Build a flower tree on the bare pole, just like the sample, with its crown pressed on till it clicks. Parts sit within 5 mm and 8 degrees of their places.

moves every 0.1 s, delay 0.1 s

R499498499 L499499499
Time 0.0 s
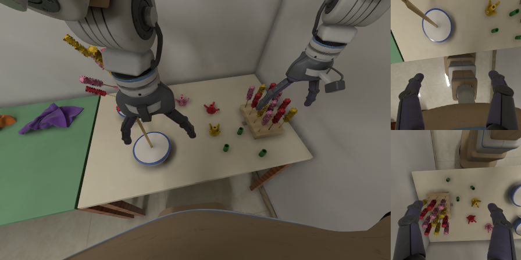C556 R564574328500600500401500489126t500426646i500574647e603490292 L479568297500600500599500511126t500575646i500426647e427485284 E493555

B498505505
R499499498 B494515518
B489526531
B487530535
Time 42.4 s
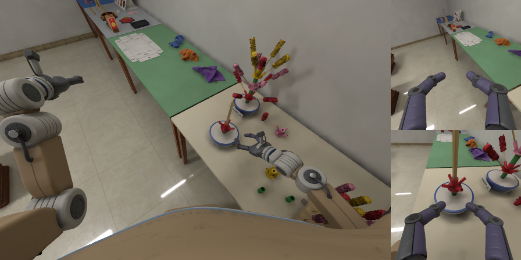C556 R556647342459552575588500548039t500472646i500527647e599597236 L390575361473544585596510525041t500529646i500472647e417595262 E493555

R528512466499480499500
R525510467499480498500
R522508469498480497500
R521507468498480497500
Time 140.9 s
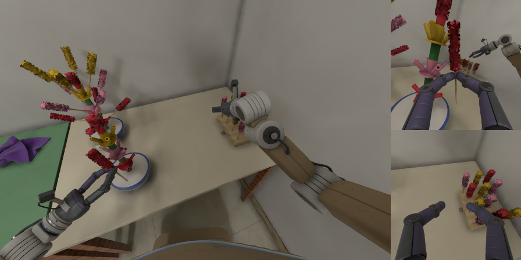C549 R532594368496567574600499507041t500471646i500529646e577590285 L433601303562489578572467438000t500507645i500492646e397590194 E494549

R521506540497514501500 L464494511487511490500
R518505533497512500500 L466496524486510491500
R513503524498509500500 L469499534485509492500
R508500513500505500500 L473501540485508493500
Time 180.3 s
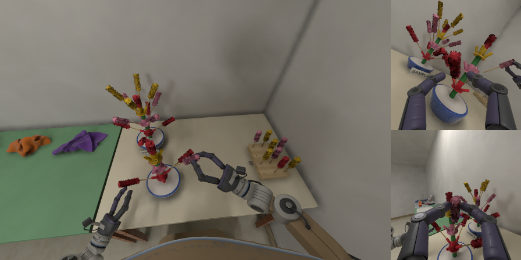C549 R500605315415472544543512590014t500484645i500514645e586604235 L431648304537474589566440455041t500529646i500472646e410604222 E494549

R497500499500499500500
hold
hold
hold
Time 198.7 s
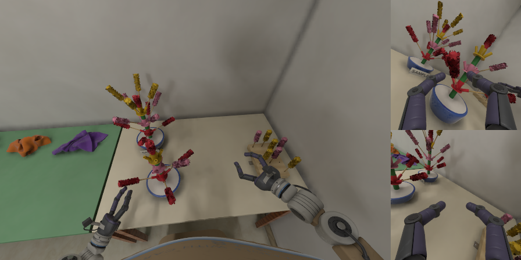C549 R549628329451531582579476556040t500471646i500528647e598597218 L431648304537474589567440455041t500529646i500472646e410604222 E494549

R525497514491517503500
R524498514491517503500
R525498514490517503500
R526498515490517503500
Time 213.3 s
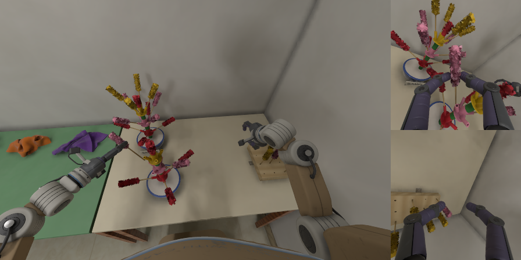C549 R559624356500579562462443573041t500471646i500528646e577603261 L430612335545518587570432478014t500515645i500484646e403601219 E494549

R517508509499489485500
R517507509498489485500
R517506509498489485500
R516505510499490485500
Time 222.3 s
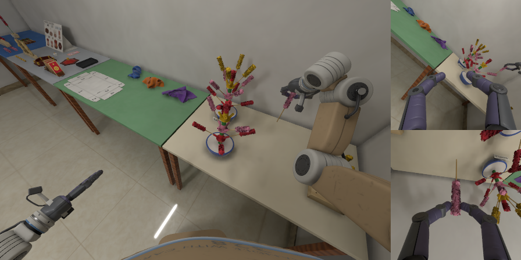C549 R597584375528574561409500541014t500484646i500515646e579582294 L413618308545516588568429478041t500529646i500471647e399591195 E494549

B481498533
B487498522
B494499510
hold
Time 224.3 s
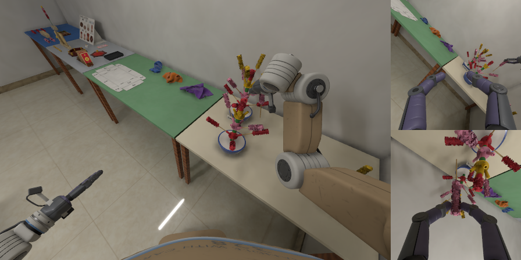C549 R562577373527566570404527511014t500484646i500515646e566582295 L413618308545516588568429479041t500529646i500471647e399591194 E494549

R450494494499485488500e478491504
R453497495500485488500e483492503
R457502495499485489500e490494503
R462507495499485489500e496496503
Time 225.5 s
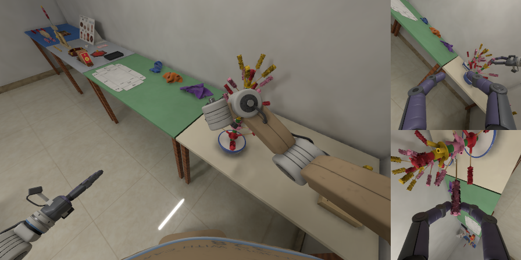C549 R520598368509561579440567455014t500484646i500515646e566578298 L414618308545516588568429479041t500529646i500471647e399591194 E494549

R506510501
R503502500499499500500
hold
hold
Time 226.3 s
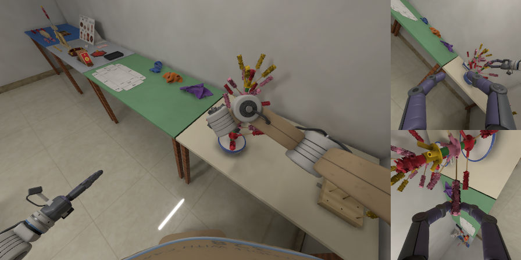C549 R522605369507563578443566451014t500484646i500515646e573574301 L414618308545516588568429479041t500529646i500471647e399591194 E494549

R505503500
R506504501
R507504502
R507505502
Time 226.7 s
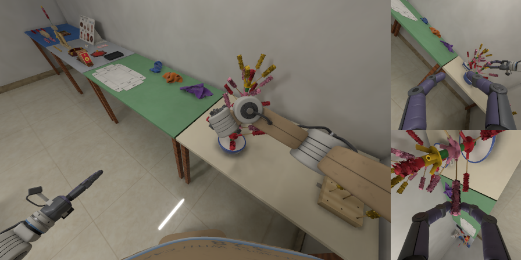C549 R524607370507563578443566452014t500484646i500515646e576572302 L413618308545516588568429479041t500529646i500471647e399591194 E494549

R507506502
R507507502t500508497i500490497
R508506502
R507504502
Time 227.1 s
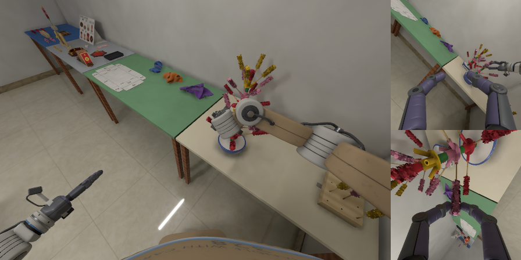C549 R526611371507563578443566452014t500484646i500515646e580570303 L413618308545516588568429479041t500529646i500471647e399591194 E494549

R506503501
R504503500
hold
hold
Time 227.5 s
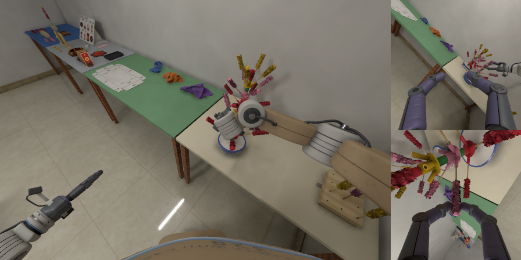C549 R528613372507563578443566452014t500485646i500516646e582568303 L413618308545516588568429479041t500529646i500471647e399591194 E494549

hold
hold
Rt500505498i500492497
R502499499t500501500i500498500
Rt500498500i500502500
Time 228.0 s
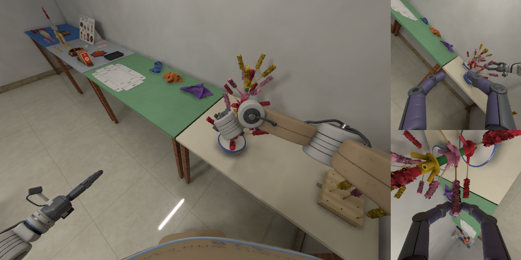C549 R528613373507563578443566452014t500485646i500516646e582568303 L413618308545516588568429479041t500529646i500471647e399591194 E494549

Rt500496500i500504500
Rt500493500i500506500
Rt500488500i500512500
Ri500509500
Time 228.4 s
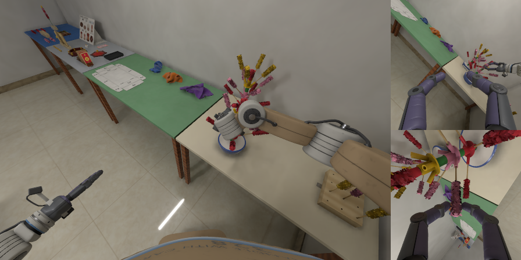C549 R528613372507563578443566452022t500480646i500519646e582568303 L413618308545516588568429479041t500529646i500471647e399591194 E494549

Rt500494500
hold
hold
R500496497
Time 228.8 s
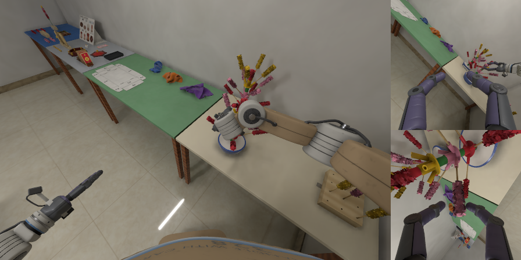C549 R528613372507563578443566452040t500471646i500528646e582568303 L413618308545516588568429479041t500529646i500471647e399591194 E494549

R498490490499500500500
R497485482499500501500
R500484478500503505500
R506486478501508510500
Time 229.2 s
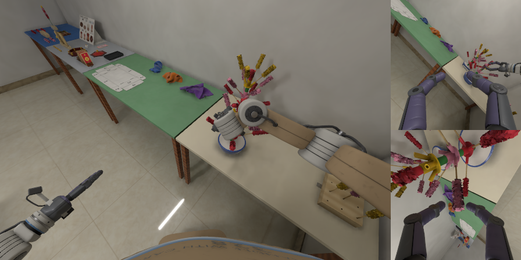C549 R527610369506564577442565451041t500471646i500528646e580573300 L413618308545516588568429479041t500529646i500471647e399591194 E494549

R512492482501511513500
R514497486500512514500
R513500489500512515500
R513501491500513516500
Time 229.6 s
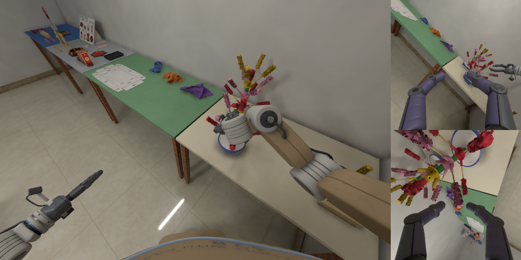C549 R531607362505564576426554460041t500471646i500528646e577586290 L413618308545516588568429479041t500529646i500471647e399591194 E494549

R514501491500512515500
R514502491500512515500
R513502491501512516500
R513501491501512516500
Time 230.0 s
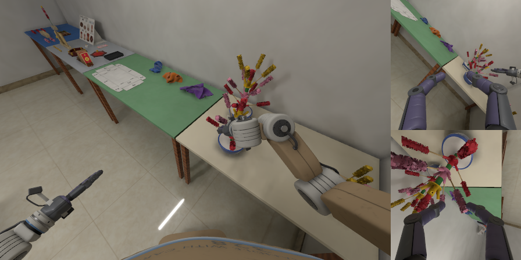C549 R536608358504566575410535474041t500471646i500528646e580591284 L413618308545516588568429479041t500529646i500471647e399591194 E494549

R514502491500512515500
R513503491500512515500
R513502491500511515500
R514501491500511515500
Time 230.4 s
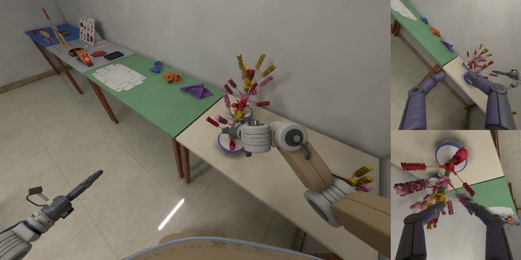C549 R541609355502566575401513492041t500471646i500528646e586594278 L413618308545516588568429479041t500529646i500471647e399591195 E494549

R513502491500512515500
R513502491500512515500
R514502491500512516500
R514502491500512516500
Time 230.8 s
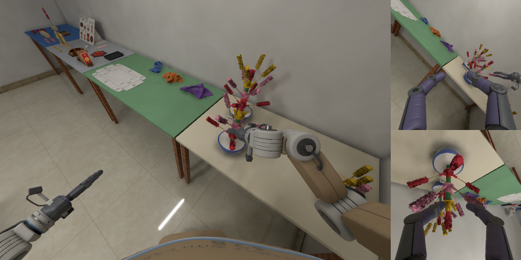C549 R546611351501566575401491509041t500471646i500528646e591596271 L413618308545516588568429479041t500529646i500471647e399591195 E494549

R513502491500512515500
R513502491500512515500
R513502491500512516500
R514502491500512516500
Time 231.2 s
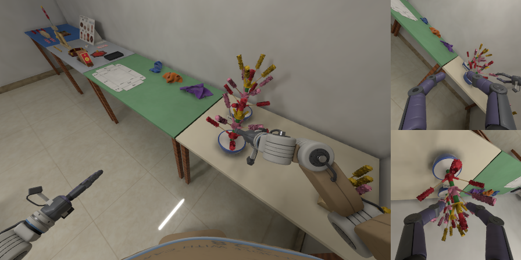C549 R552612348498566575409468526041t500471646i500528646e596597264 L413618308545516588568429479041t500529646i500471647e398591195 E494549

R513502491501512515500
R513502491501511515500
R514502491500511515500
R514503490500512515500
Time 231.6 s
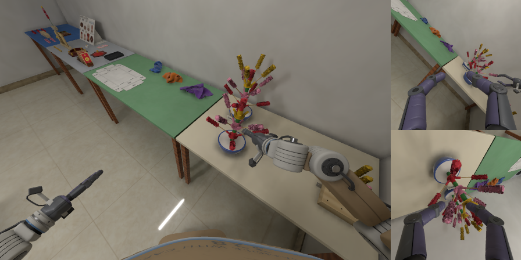C549 R557613344496565576424449541041t500471646i500528646e607593260 L413618308545516588568429479041t500529646i500471647e398591195 E494549

R513502491500512515500
R514502491501512516500e526483485
R514502491502512515500e522485484
R514502491502512515500e513491481
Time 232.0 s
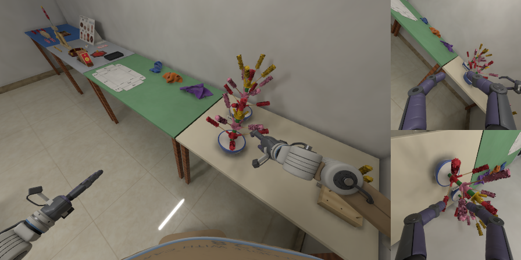C549 R562615341495564576446434552041t500471646i500528646e615588252 L413618308545516588568429479041t500529646i500471647e398591195 E494549

R515502492502512515500e506498477
R517501492502513515500
R517502491503513515500
R517502492503513514500
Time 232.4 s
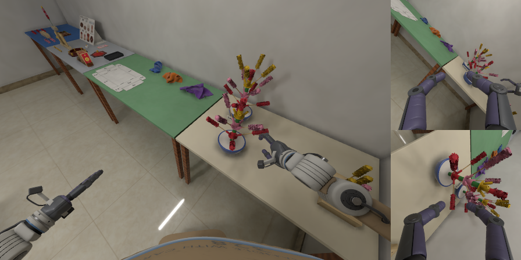C549 R568617337495561579472423558041t500471646i500528646e619586244 L413618308545516588568429479041t500529646i500471647e398591195 E494549

R517503492503513513500
R518503492504513514500
R518503492505513514500
R518503491504514513500
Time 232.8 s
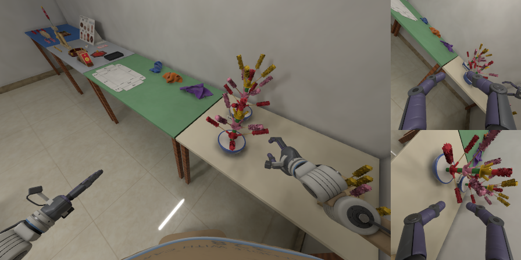C549 R575618334497557582500418557041t500471646i500528646e619586234 L413618308545516588568430479041t500529646i500471647e398591195 E494549

R518504491504514513500
R518503492505514513500
R519504492506514512500
R517503493505513510500
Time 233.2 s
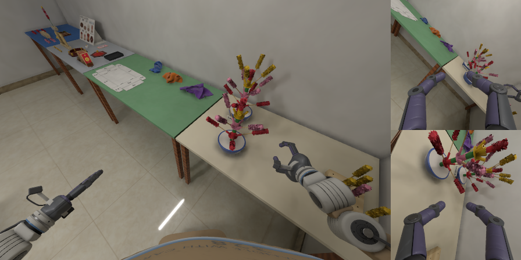C549 R583620331503552586527417549041t500471646i500528646e617586225 L413618308545516588568430479041t500529646i500471647e398591195 E494549

R510501496503508506500
hold
hold
hold
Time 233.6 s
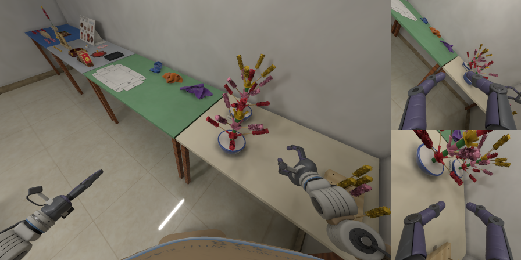C549 R588621329509548587541418541041t500471646i500528646e614587220 L413618308545516588568430479041t500529646i500471647e398591195 E494549

R500499499
R503500498501502501500
R510502496503507506500
R517503493505512510500
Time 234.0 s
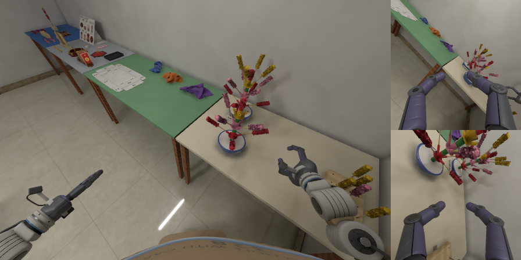C549 R589621329510547587543418539041t500471646i500528646e613587220 L413618308545516588568430479041t500529646i500471647e398591195 E494549

R520503492506515511500
R521504492507515510500
R521505493507515510500
R521504493507515510500
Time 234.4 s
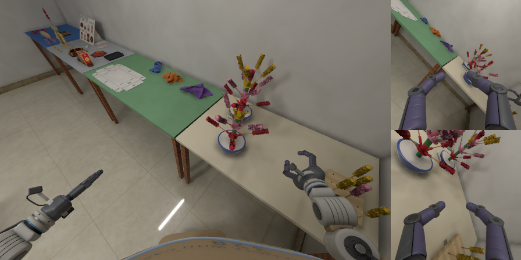C549 R598623326522542588562424521041t500471646i500528646e609589215 L413618308545516588568430479041t500529646i500471647e398591195 E494549

R521504493507516510500
R522504493507516509500
R522503494507516508500
R523504494507516509500
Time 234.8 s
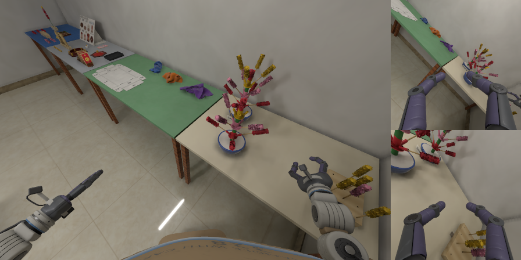C549 R607625323536537586574433498041t500471646i500528646e602591211 L413618308545516588568430479041t500529646i500471647e398591195 E494549

R522504494507516509500e486508502
R523504493507516509500
R523504493507516508500
R523504494507517508500
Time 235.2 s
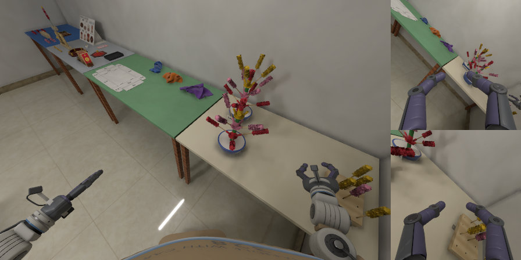C549 R617627320551534579579445473041t500471646i500528646e596595212 L413618308545516588568430479041t500529646i500471647e398591195 E494549

R523504494507517508500
R523504494507517509500
R523504494507516509500
R522504494507516508500
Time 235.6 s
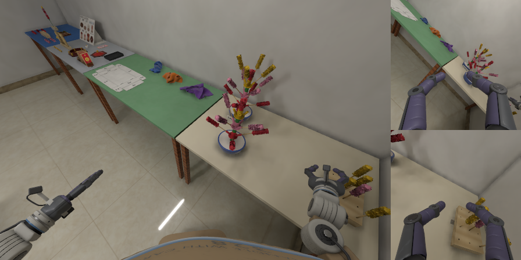C549 R627629317565533569575459449041t500471646i500528646e589599215 L413618308545516588568430479041t500529646i500471647e398591195 E494549

R523504494508516508500
R524504494508517508500
R523503494507516508500
R522503494507516509500
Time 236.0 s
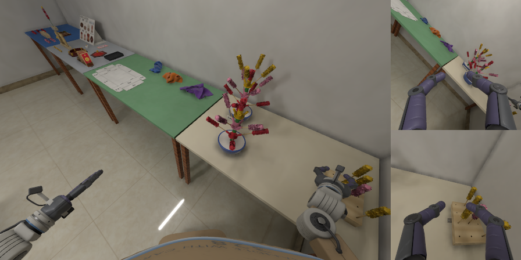C549 R637631315576534556565474428041t500471646i500528646e584602220 L413618308545516588568430479041t500529646i500471647e398591195 E494549

R523503494507516509500e497505519
R523504494507516508500
R522503495506515508500
R520503495506514508500
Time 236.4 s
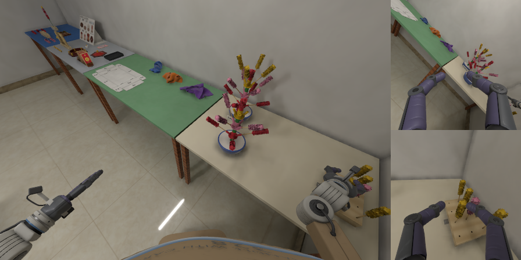C549 R647633312582539541549490413041t500471646i500528646e582604228 L413618308545516588568430479041t500529646i500471647e398591195 E494549

R518502495505512506500
R513501496504509505500
R507500498
hold
